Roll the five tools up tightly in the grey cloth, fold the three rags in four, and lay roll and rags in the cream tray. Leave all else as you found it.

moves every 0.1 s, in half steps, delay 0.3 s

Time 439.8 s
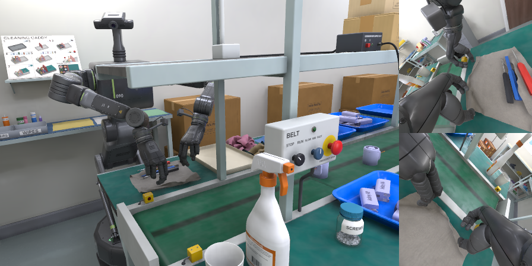C516 R457604473489599513566517427023t515527625i524566626m506566625r490541566l478539559e373524503 L485600499499600498549502587043t515482624i524424625m506424625r490460566l478460559e514535594

R496494503498468495500 L501498498500504500500
R496494503498468495500 L501498498500504500500
R496494503498468495500 L501500498500506500500
R498494504498468495500 L502500496498506499500
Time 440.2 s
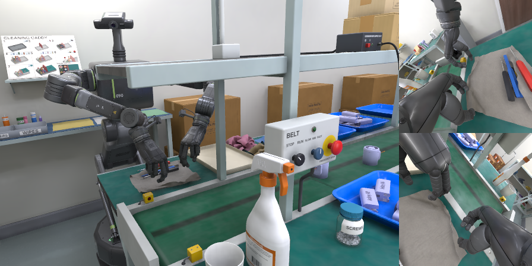C516 R456603473491599509581513443023t515527625i524566626m506566625r490541566l478539559e369526502 L485600498499600498552502585043t515482624i524424625m506424625r490460566l478460559e513536593

R496494503498468495500 L502500496
R496494503498468495500 L501500498500504500500
R496494503498468495500 L501500498499506502500
R496494503498468495500 L501500498499506502500
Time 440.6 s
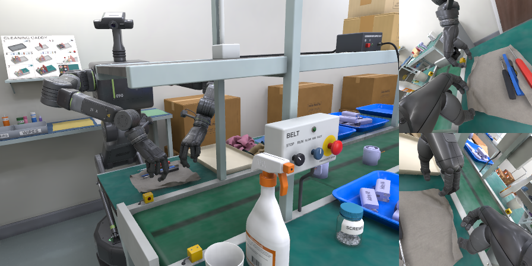C516 R456603473492600506592509462023t515527625i524566626m506566625r490541566l478539559e365529501 L486601497499600497555503583043t515482624i524424625m506424625r490460566l478460559e513537592

R498494504498468495500 L501500498500506500500
R498494504498468495500e499516502 L502498496
R495494504498468495500 L501498498500504500500
R496494503496468495500 L503498499497506501500
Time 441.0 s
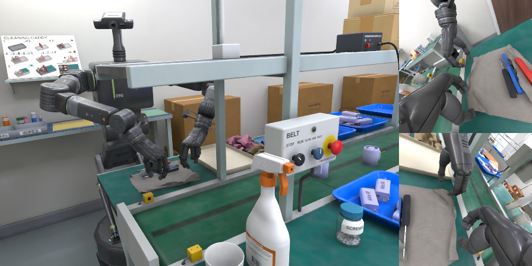C516 R456602473495600504598506483023t515527625i524566626m506566625r490541566l478539559e364533501 L486601496498600498558503581043t515482624i524424625m506424625r490460566l478460559e511538591

R495494504497468496500 L501500498
R498494504498468495500 L501500498500506500500
R498496504498474495500 L501500498
R499496502499480497500
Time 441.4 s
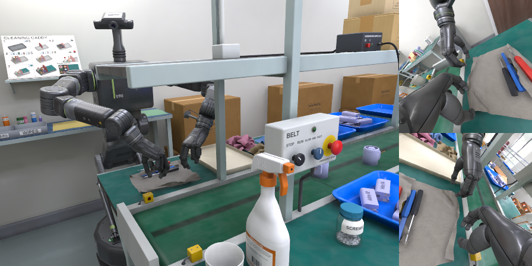C516 R455601473498600501600502505023t515527625i524566626m506566625r490541566l478539559e364536501 L487602495498600497561504579043t515482624i524424625m506424625r490460566l478460559e511540590

hold
R498496504500496500500
hold
hold
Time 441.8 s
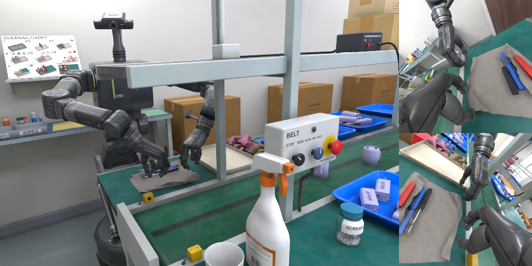C516 R455601474500600501598500519023t515527625i524566626m506566625r490541566l478539559e365539502 L487602495498600497562503578043t515482624i524424625m506424625r490460566l478460559e510540589

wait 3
R498496499
hold
L499498502500502500500
hold
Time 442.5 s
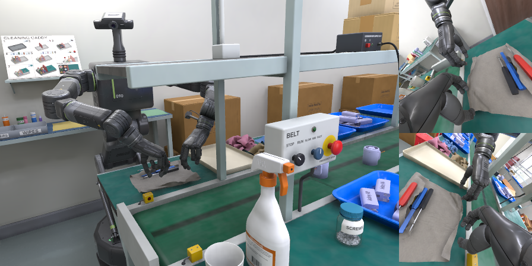C516 R455601474500600500598500520023t515527625i524566626m506566625r490541566l478539559e365539502 L487602495498600497562503578043t515482624i524424625m506424625r490460566l478460559e510540589

hold
hold
R498500504500506500500t500497500i500504500m500504500 L499498502
R500502504500514500500 L500500500500498500500
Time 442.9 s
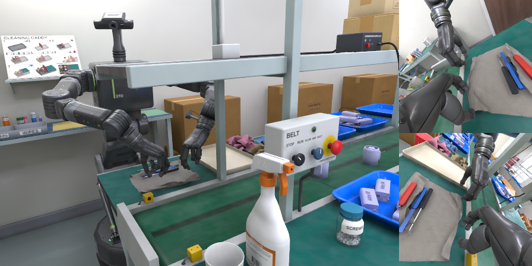C516 R455601473500600500598500520023t515527625i524566626m506566625r490541566l478539559e365539502 L487602495498600497563503578043t515482624i524424625m506424625r490460566l478460559e510540589

R501502503498522499500t500497500 L498502499500496500500
R503502504498526499500e488486496 L498504499
R503504504501530498500 L498504499498496499500
R503504504501532498500 L501502498498496499500
